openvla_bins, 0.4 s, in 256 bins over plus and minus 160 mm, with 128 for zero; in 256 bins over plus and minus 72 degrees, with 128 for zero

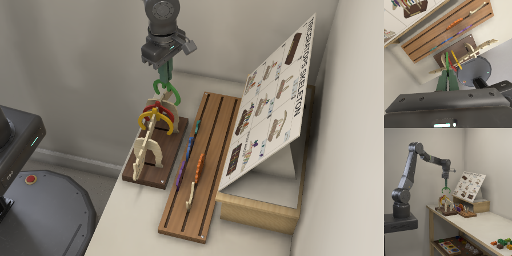R -66 -131 1167, 0 65 76, -63 59 -50, 5. Camera 1072, 0 -65 -76

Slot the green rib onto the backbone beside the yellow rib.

102 136 92 128 106 102 0
